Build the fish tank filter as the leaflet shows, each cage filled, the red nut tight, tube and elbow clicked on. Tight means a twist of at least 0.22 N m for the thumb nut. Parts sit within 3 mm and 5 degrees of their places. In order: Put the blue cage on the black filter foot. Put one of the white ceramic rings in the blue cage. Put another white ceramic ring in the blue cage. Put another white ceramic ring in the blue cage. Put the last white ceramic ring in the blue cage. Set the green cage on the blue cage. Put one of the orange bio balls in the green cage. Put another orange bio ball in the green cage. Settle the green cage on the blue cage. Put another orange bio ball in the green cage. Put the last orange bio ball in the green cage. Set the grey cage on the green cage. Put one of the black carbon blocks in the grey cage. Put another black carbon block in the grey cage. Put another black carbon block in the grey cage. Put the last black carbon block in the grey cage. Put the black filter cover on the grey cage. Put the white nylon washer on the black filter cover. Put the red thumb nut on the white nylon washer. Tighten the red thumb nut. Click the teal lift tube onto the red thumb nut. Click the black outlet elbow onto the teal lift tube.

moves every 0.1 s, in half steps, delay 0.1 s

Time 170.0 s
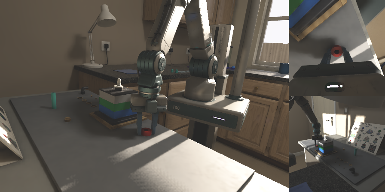C516 R506571388499600500597501523037e538442430

R489450515500486500500e517476534
R475428530500470500500e518468552
R462408545500454498500e518462572
R453400556500440500500
R449396562500432500500
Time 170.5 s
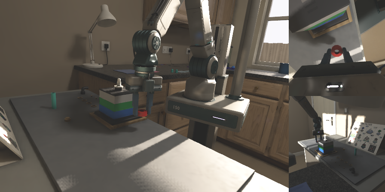C516 R500554395500600499589501546037e542435440

R446396564500432500500
R442402567500432500500
R440414569502432500500
R438446569502442500500
R440480565500456500500
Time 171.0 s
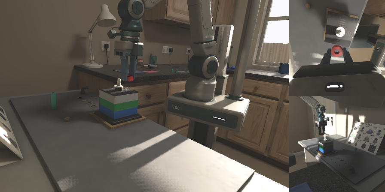C516 R485529413500600500546501589037e548428457

R456506548500474500500
R476512528
R491510509
hold
hold
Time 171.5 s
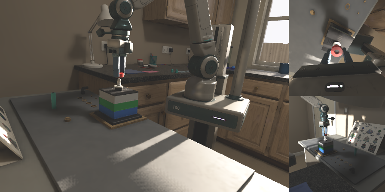C516 R478530422500600500532500595037e545429460

hold
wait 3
R500504500
R500510500
R500522500
R500528500
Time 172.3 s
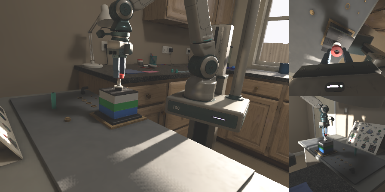C516 R478531422500600500532500595037e545429460

R500528500
R500524500
R500518500
R500512500
hold
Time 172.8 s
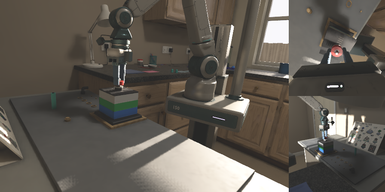C516 R478538422500600500532500595037e542430459

hold
hold
R498502502500544500500
R498502502500588500500
R498502502500610500500
R500502502500612500500
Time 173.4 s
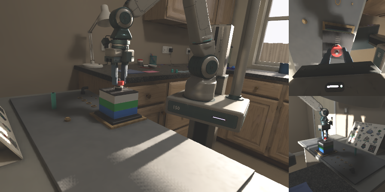C516 R478538422500600500573501568037e542430457

R500502502500612498500
R500502502500612498500
R500502502502612498500
R500502502502612498500
R500502502500612498500
